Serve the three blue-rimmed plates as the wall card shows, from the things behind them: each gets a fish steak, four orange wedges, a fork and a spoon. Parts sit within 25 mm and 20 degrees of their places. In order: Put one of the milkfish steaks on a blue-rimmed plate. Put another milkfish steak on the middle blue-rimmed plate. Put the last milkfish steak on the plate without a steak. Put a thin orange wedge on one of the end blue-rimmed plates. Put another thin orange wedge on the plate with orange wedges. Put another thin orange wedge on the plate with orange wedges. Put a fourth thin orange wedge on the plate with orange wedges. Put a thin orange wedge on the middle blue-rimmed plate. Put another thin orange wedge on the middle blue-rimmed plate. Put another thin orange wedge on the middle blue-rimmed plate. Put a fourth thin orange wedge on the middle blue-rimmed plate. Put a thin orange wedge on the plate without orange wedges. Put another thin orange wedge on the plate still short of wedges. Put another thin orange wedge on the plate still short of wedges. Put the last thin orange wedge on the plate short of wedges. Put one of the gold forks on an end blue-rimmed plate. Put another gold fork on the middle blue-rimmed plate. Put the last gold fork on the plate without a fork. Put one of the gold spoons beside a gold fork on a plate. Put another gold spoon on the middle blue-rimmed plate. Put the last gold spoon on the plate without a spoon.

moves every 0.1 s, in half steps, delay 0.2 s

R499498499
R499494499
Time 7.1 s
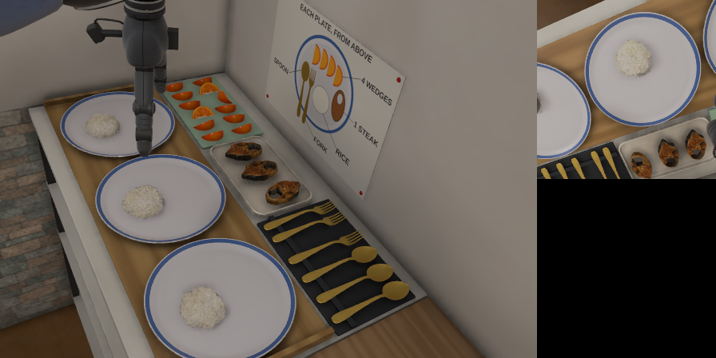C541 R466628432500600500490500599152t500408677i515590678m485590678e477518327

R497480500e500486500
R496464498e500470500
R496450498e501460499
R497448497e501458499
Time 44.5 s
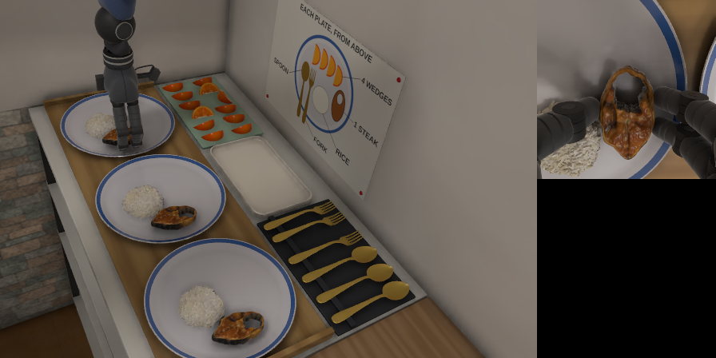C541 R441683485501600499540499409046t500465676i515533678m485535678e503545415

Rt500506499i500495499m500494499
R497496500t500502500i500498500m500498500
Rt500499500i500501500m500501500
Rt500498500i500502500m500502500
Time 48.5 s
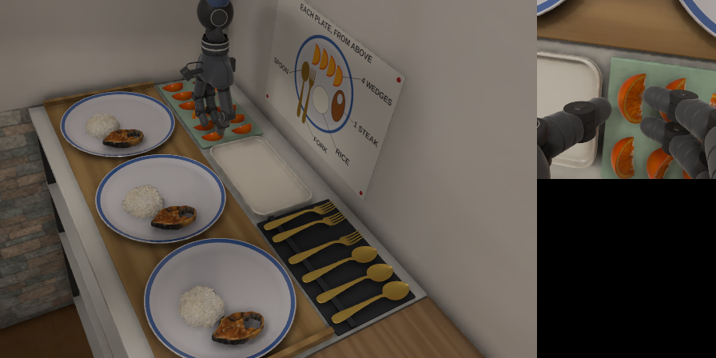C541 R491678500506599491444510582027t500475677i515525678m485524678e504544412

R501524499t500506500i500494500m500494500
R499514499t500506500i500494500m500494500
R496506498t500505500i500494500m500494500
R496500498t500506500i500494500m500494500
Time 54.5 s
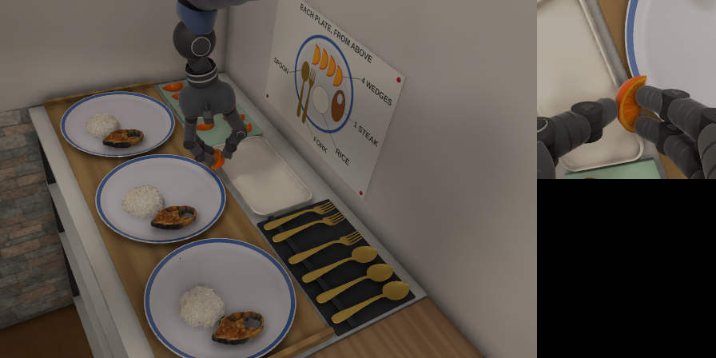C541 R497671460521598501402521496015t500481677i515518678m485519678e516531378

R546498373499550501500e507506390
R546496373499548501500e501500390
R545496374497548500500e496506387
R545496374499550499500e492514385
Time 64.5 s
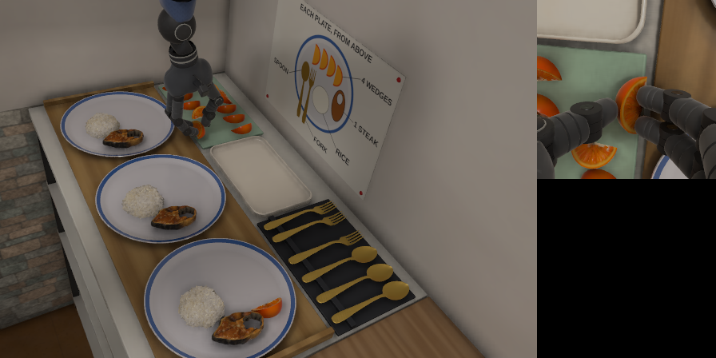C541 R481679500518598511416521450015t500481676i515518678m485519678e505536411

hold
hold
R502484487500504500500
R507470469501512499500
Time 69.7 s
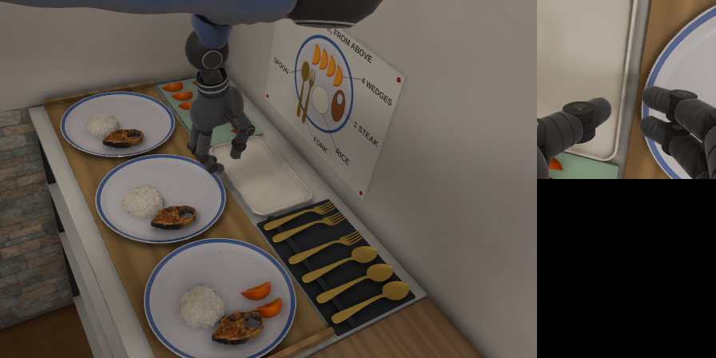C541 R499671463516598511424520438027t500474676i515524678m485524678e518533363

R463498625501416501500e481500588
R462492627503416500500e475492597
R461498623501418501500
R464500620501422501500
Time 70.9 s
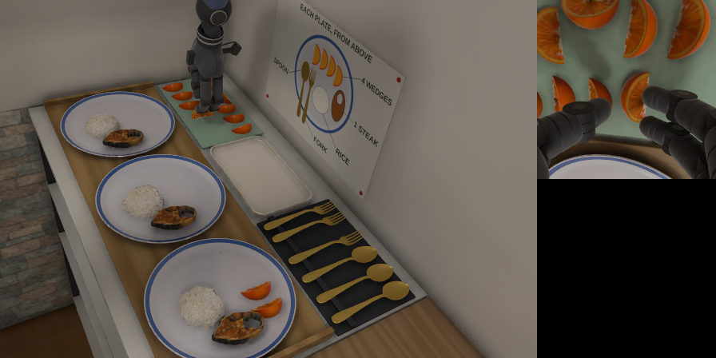C541 R481678523492598516546518413027t500474676i515524678m485524678e501533418

hold
hold
R499510499501500501500t500504500i500496500m500496500
R499522499
R499522499i500496500m500496500
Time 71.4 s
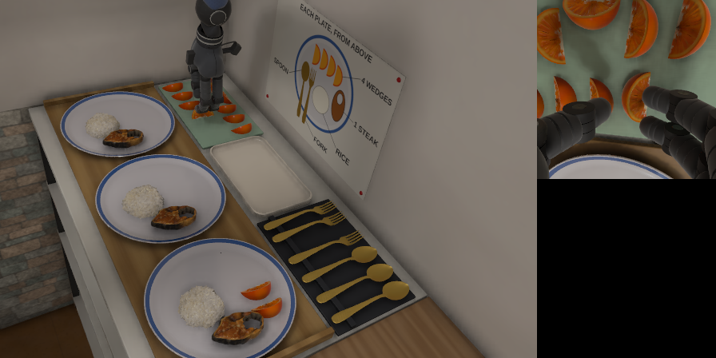C541 R481678523492598517545519413027t500474676i515524678m485524678e501533418

R499514501500500500500t500504500i500495500m500496500
R499506499m500496500
R497500497500502500500t500504500i500496500m500496500
R498496491500508500500t500504500i500495500m500496500
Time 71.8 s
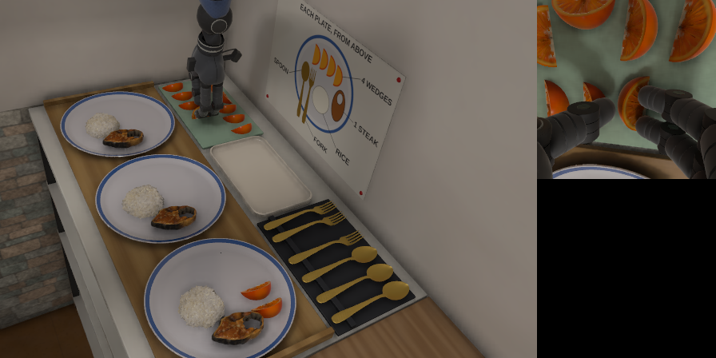C541 R481683523491598517545519413018t500479676i515519678m485519678e501536419

R496496484500518500500t500499500m500495500
R498498474500536500500t500501500i500499500m500499500
R498500466500552500500t500503499i500500499
R499500463501566499500t500503499i500500499e515518469
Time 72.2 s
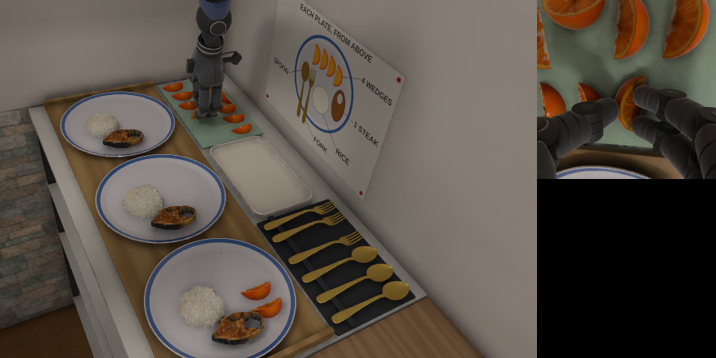C541 R481683521492598518539519410011t500481677i515515678m485515678e502537417

R497498465500576497500t500504499i500498499m500498499
R496498466499580499500
R496500466500582500500
R497500465500582500500i500499500m500499500
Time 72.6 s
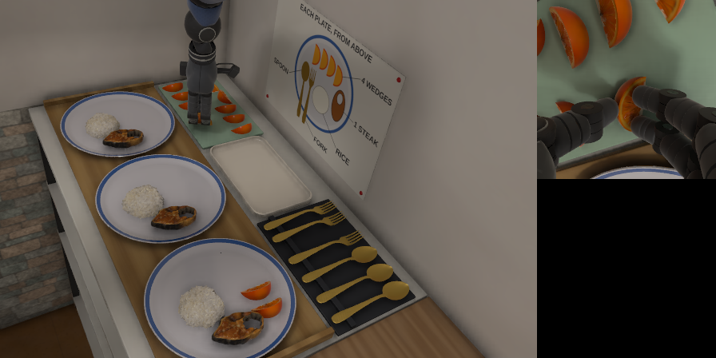C541 R482683514501598520494520402011t500481676i515514677m485515678e505540409

R497500465499578499500e499520501
R497500465499570499500e497514506
R498500469499560499500
R500500473499544499500
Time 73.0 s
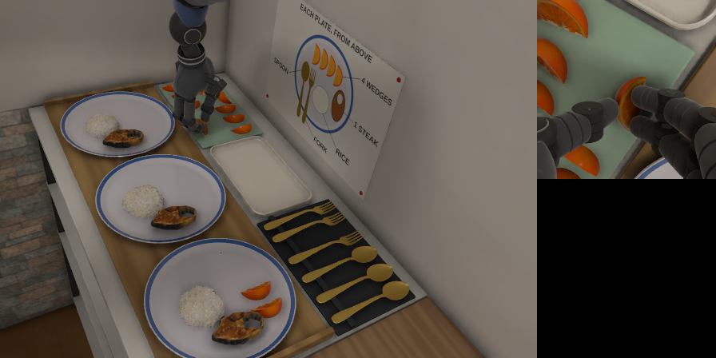C541 R482683507512598516439520423010t500482677i515513677m485514677e507545406

R498500480499526499500
R498500489500512500500
hold
hold
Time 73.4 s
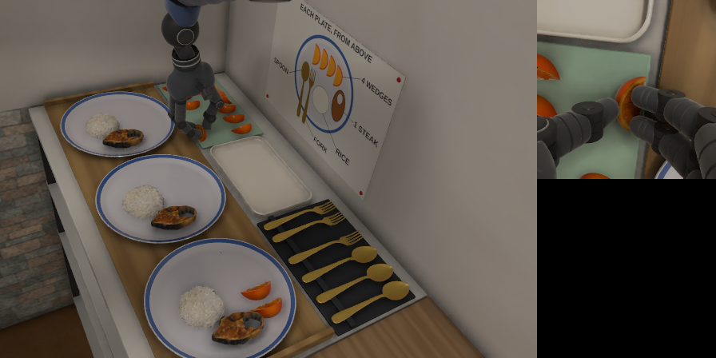C541 R482683501517598511417520448010t500482677i515514677m485514678e507547406

R497500500
hold
R496502498t500501499i500502500m500502500
R494504500499498499500t500496500i500507501m500507501
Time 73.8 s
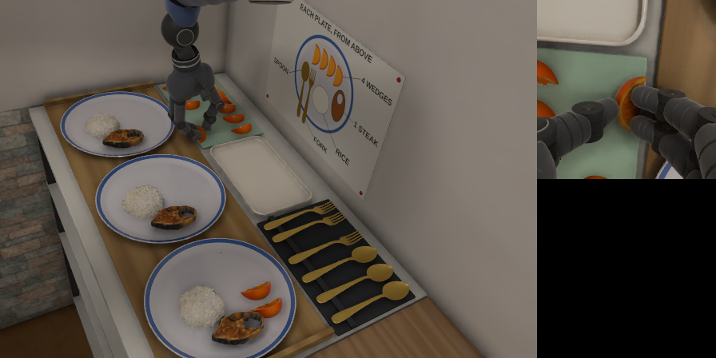C541 R482683500517598511416520450010t500482677i515514677m485514678e507547405

R493506498t500493500i500510501m500510501
R493506498499500499500i500509500
R494502500t500495500i500506500
Rt500498500m500505501
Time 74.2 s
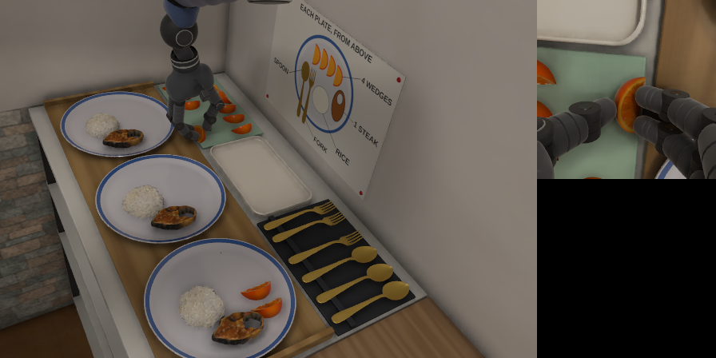C541 R482684500517598510416520449019t500478677i515519678m485519678e507547406

Ri500505501m500506501
Rt500501500m500507501
Rt500504500i500500501m500499501
R494500500t500505500i500498501
Rt500505500m500498501
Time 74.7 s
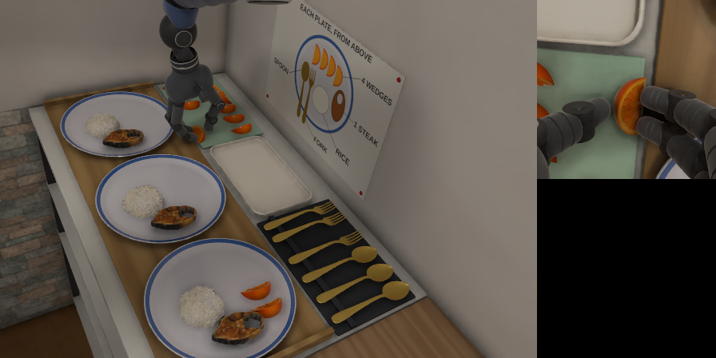C541 R482684500517598510416520450025t500474677i515522677m485521677e506548407

R496500501t500505500i500497501m500497501
R497500503t500501500i500496501m500501501
hold
R497498503t500503499i500499500m500499500
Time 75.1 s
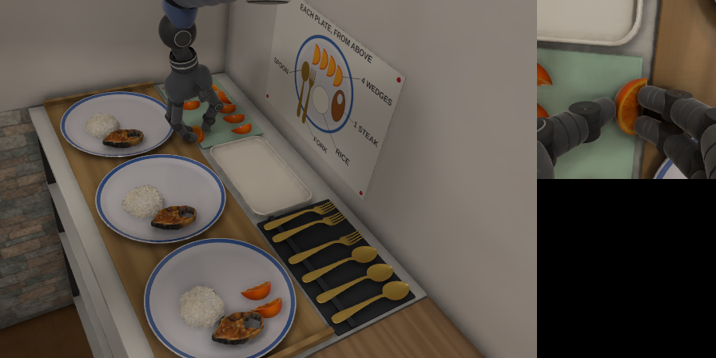C541 R481684500517598509416520449017t500479677i515519678m485518678e506548407

R497492503t500507498i500499499m500496499
R497482500
R497466500t500506498i500497498m500495498
R497456500i500496498m500494498
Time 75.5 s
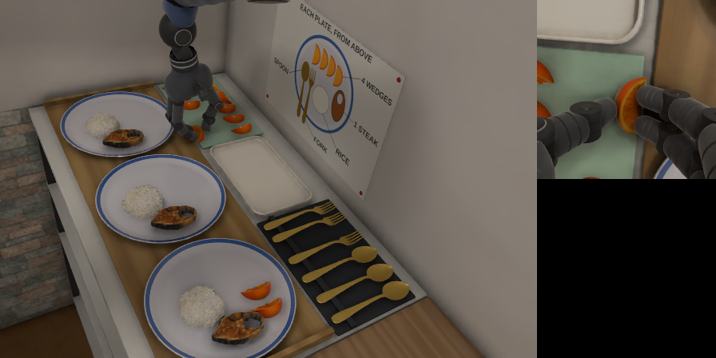C541 R481683500517598509416520449016t500480677i515519678m485519678e506547407

R497468500
R497486500
hold
hold
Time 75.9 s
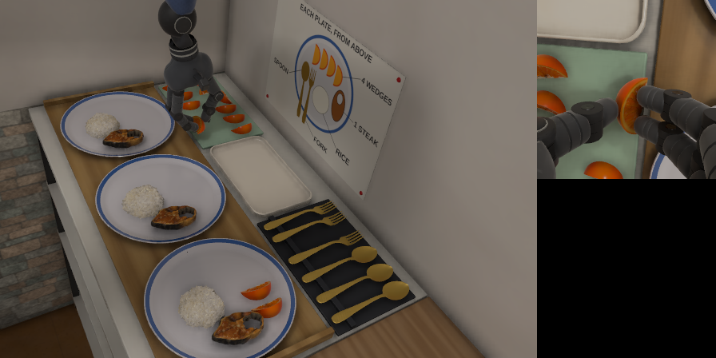C541 R481677500517598510416520449015t500481676i515519678m485518678e507544405

R501484486500504500500
R508470468501512499500e511486474
R521468434501528499500e520484448
R531476404500542500500e524492432
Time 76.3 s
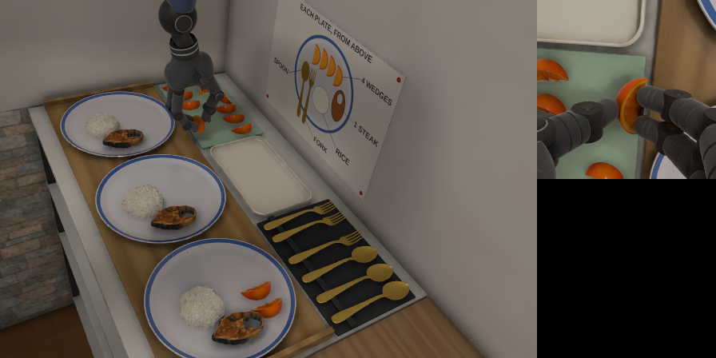C541 R482675499518598509415520452015t500481676i515519678m485518678e508543404

R537486384500550500500e527498415
R539494377499554499500e526506410
R540496376497556500500e523504408
R542500374497556500500e521506402
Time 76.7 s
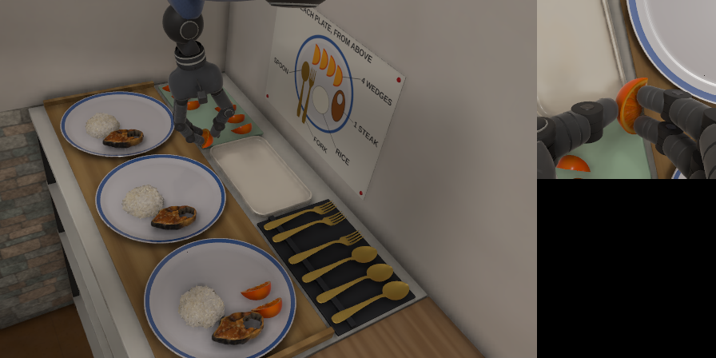C541 R489671477520598504404521481015t500481676i515519678m485518678e513540389

R542496374500554500500e515500396
R540498373497554500500e514500394
R540496373497556500500e508502394
R542496374497556500500e504506387
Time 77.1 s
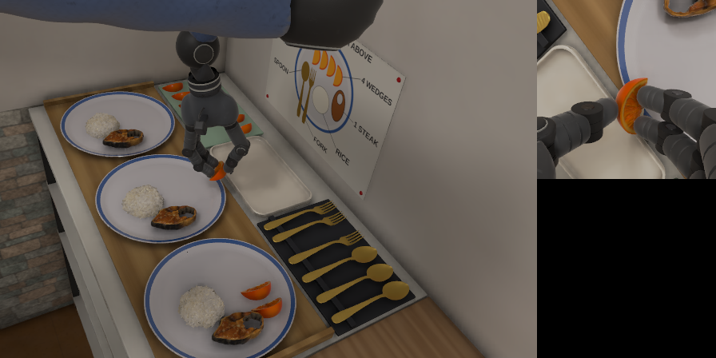C541 R498671449520598496405520522015t500481676i515519678m485518678e518540367

R542496374500554500500e497500385
R542500374499554499500e493500389
R540502381497552500500e490500395
R535510394497546500500
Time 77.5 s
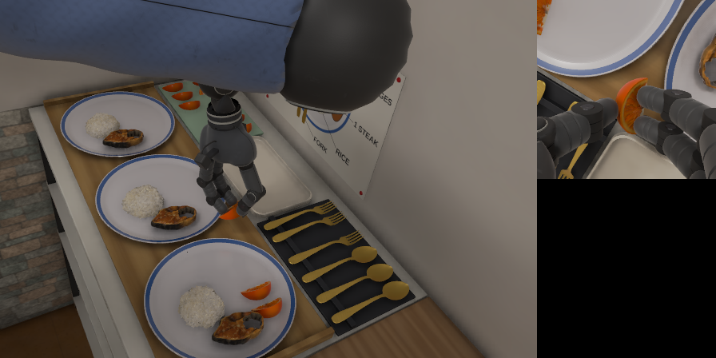C541 R508671421516598488422520559015t500481676i515519678m485518678e518540342

R527524415499538499500
R521536434499530499500
R511542462500516500500
R502538487500506500500
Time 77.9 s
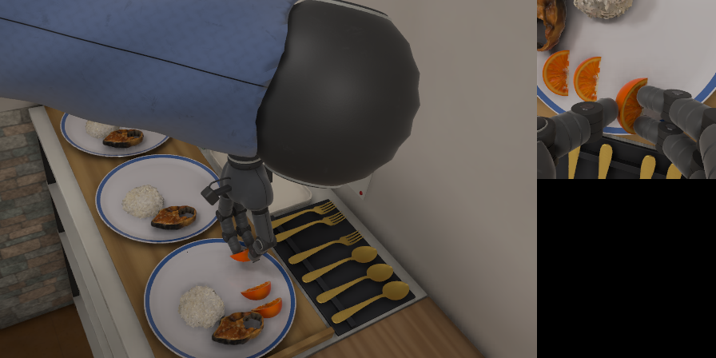C541 R515675400512598483445521581015t500481676i515519678m485518678e515541322

R497520497
hold
R496496498
hold
